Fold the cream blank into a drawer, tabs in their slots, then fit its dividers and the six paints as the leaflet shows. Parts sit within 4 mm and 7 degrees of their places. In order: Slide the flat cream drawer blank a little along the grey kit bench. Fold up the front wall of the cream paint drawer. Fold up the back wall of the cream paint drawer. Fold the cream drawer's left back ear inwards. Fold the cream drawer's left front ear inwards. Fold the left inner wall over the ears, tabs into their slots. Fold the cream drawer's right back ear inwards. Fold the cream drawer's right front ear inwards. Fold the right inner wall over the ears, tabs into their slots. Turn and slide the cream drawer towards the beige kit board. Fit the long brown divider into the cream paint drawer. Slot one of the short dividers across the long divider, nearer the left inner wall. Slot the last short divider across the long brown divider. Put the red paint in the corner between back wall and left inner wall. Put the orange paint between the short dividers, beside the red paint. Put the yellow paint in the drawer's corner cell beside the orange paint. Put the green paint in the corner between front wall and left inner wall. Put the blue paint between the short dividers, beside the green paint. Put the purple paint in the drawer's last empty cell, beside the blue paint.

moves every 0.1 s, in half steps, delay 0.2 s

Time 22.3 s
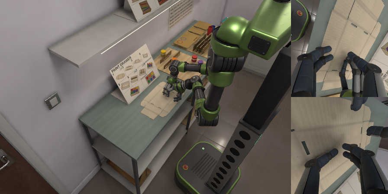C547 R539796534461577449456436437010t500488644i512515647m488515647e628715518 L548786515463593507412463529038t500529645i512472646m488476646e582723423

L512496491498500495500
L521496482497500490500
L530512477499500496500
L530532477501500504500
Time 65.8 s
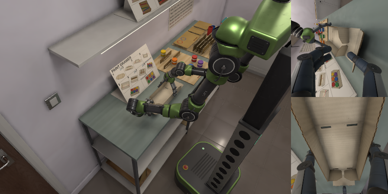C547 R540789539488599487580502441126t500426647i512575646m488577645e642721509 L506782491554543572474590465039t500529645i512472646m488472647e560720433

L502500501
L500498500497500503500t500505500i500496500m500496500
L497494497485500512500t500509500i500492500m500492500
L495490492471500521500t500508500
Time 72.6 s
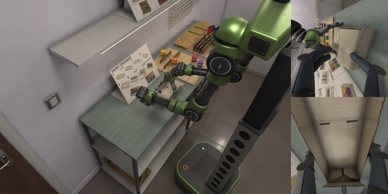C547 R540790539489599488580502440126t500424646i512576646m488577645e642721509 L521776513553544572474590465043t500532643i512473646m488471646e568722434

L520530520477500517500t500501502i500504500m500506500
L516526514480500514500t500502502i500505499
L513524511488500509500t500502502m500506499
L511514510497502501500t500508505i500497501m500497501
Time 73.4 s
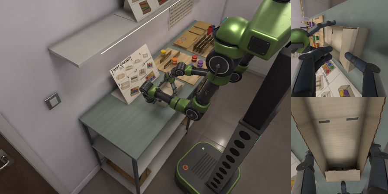C547 R540790539489599487580502440126t500424646i512576646m488577645e641721509 L522779515549558565465581453034t500524644i512474647m488473647e570722435

L439502412511500493500
L433518405509500493500t500502500
L435534410509500493500t500495498
L443540424509500493500t500493498
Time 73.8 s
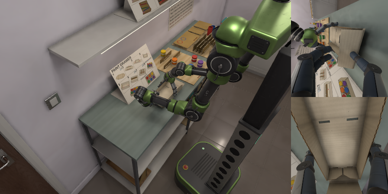C547 R540790539489598487580502440126t500424646i512576646m488577645e642721509 L515776504552549570471587461047t500536648i512472647m488472647e568722434

L464532448t500494498
hold
hold
hold
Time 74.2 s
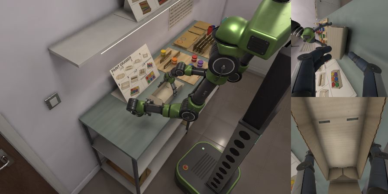C547 R540790539489599487580502441126t500424646i512576646m488577645e642721509 L506781492554543573474590465041t500530646i512472647m488472647e561720433

L502500501
L503504503t500496500i500504500m500504500
L512520515t500495500i500505500m500505500
L524538528t500495500i500505500m500505500
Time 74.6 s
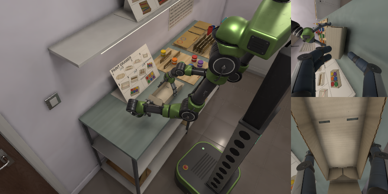C547 R540790539489599487580502441126t500424646i512576646m488577645e642721509 L506782492553544572474590465039t500529646i512473647m488473647e561720433

L534542540497500503500t500495500i500505500m500505500
L540530549493500506500t500496499i500502499m500503499
L545512557491500507500t500489497i500508498m500509498
L548496562491500507500t500496499i500503499m500503499
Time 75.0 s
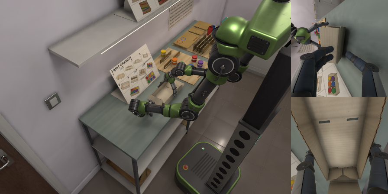C547 R540790539489599487580502441126t500424646i512576646m488577645e642721509 L510787497553545572474590464028t500523646i512478647m488478647e561720434

L549486563t500491497i500507498m500507498
L545484557494500504500t500504501i500498501m500498501
L534488542486500510500t500504502
L521496525476500519500t500506502i500496502m500495502
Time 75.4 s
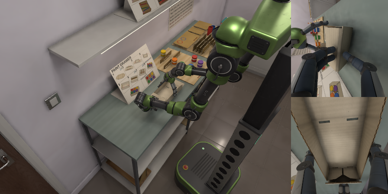C547 R540790539489599487580502441126t500424646i512576646m488577645e642721509 L517787507552550570470587460015t500515643i512483645m488483645e566721435

L512504513468500524500t500504502i500498501
L509512510464498527500t500503501m500499500
L510516508465496532500t500503501
L508518507468494535500
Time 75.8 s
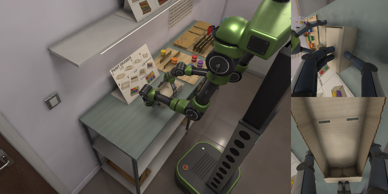C547 R540790539489599487580502441126t500424646i512576646m488577645e642721509 L521787511544567560460574446024t500521645i512480646m488479647e570722435

L509520505469492538500
L509520505471492534500t500499500
L508516503478494524500t500495498i500504499m500503499
L504510501489498513500t500493498i500506499m500505499
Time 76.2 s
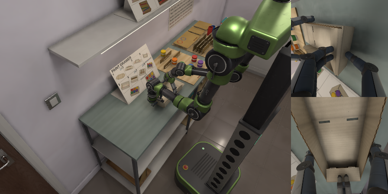C547 R540790539489599487580502441126t500424646i512576646m488577645e641721509 L521790513526585547449553432028t500523646i512478647m488478646e574722435

Li500506498
hold
Lt500494498i500505498m500504499
Lt500493498i500506499m500505499
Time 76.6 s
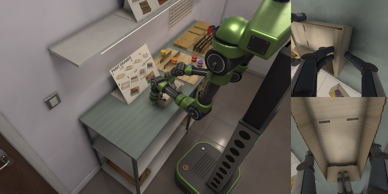C547 R540790539489599487580502441126t500424646i512577646m488577645e641721509 L522791513520588543447547429024t500521645i512480646m488480646e574722436

Rt500508504i500491504m500499501 Lt500492498
R507506494t500503501i500497501m500500501 Lt500493498i500506499
R509502493t500499500i500501500m500501500 L503504499497500501500t500494498i500505499
R514502497t500499499i500502499m500502498 L504508501490498511500t500495499i500503499m500503499
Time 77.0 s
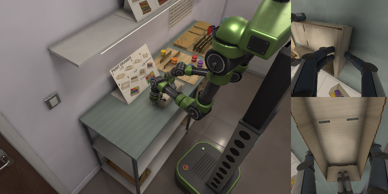C547 R540790539489599487580502441126t500423646i512577645m488577645e642721509 L521791513520588543447546429022t500520645i512481646m488481646e574722436

R516502504t500498499i500504498m500504497 L508510503480496525500t500497499m500502499
R517502511t500498499i500504497m500505496 L511512506471496532500t500499500i500501500m500501500
R516500514t500498498i500504497m500504498 L511512506469498531500t500501500i500499500m500499500
Rt500498498i500502498m500501500 L507510505477500521500t500502501
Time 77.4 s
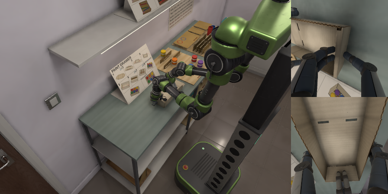C547 R542790539489599487581501441126t500419643i512581644m488579643e643721509 L522792513512592537444537425018t500517644i512482646m488482645e575722436

R504500506t500500498i500500499 L504506501488500510500
Rt500500498 Lt500499501i500502500m500501500
Rt500501498i500498500m500499500 Lt500497499i500504499m500503499
Rt500501499i500498501 Lt500496499
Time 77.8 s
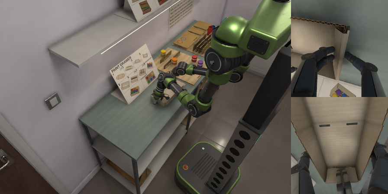C547 R543790541490598486581500441126t500416641i512583641m488582642e644721509 L522793514501597525441520422022t500520645i512480646m488481646e575722439

Rt500502501m500496502 L501502498m500503500
Rt500505504i500497502m500494503 Lt500498500
R500498500t500506504i500496502m500494503 Lt500499500i500502500m500501500
Li500501500
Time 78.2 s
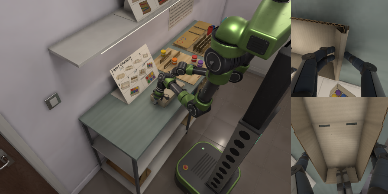C547 R543790541490599486581500441126t500417640i512582642m488580643e644721509 L522794513501597525441520422019t500518645i512482646m488482646e575722440

Lt500501500m500499500
R501500498 Li500500501
Rt500502501i500499500
Rm500498501
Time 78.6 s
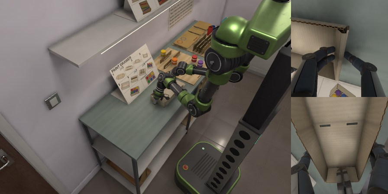C547 R543790541490599486581500441126t500420642i512580643m488578644e643721509 L522794513501597525441520422021t500519645i512481646m488481646e575722440

Rt500501501i500501500
Ri500501500 Lm500500501
Rt500502501i500499501 L499500497499500504500t500495499i500505498m500504499
L499502496498500506500t500487496i500512496m500511497
Rt500501501i500499501 L498502495497498508500t500479490i500518492m500518493
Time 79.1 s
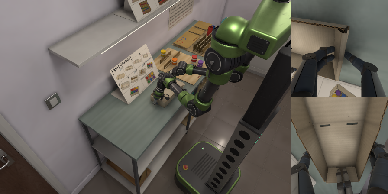C547 R543790541490599486581500441126t500419642i512580643m488578644e643721509 L522794514501597524441520422022t500519645i512481647m488481646e575722440

L498498495t500479490i500518492m500518493
Rt500499500m500499501 L499494497t500481491i500515494m500515494
L499490496t500485494
Ri500500499 L499490496
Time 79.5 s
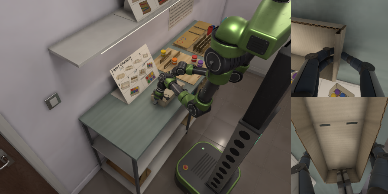C547 R543790541490599486581500441126t500418642i512580643m488578644e643721509 L522794513497597523441517421004t500510641i512490643m488489644e575722439

R501502498m500499500 L499490496i500513495m500514495
Rt500501500 L499492497t500485493i500514494m500516494
Ri500501499
Ri500501500 L501500498499500504500
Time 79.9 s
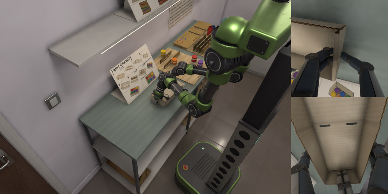C547 R543790541489599486581500441126t500417641i512580642m488579644e643721509 L521793512497597523441517421004t500510642i512489644m488488645e575722439

L501508498497500509500
Rt500504502i500499501m500498501 L503514499495500513500
Rt500506503i500497502m500497502 L503516499494500515500
Rt500505502 L504514499495500513500
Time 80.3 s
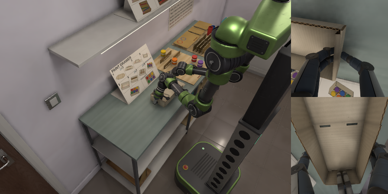C547 R543790541490599486581500441126t500417641i512581642m488579644e643721509 L521793512494597522441514421003t500510642i512490644m488489645e575722439

Rt500502501i500498501m500498501 L504514499495498513500
Ri500499500 L503516499493498512500
Rt500499500m500499500 L503520499493500512500
Ri500501500 L503520499493500508500
